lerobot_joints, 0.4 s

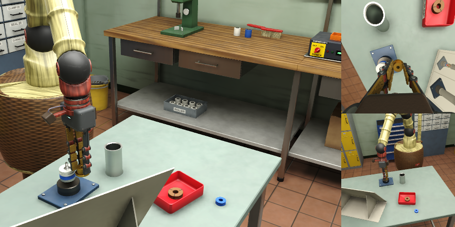R joints 55 21 29 84 0 45 -111, 386 -501 119, 1 -1 -100, 83 -56 1, 28. Torso joints 268. Camera 789 -1364 704, -17 89 -42, 98 19 2
{"j1.pos": 54.8, "j2.pos": 21.4, "j3.pos": 29.0, "j4.pos": 83.7, "j5.pos": 0.1, "j6.pos": 44.9, "j7.pos": -110.8, "grip.pos": 21, "t1.pos": 267.5}

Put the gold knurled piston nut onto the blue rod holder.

{"j1.pos": 57.9, "j2.pos": 13.9, "j3.pos": 29.9, "j4.pos": 90.4, "j5.pos": -0.2, "j6.pos": 45.2, "j7.pos": -158.8, "grip.pos": 15, "t1.pos": 267.5}
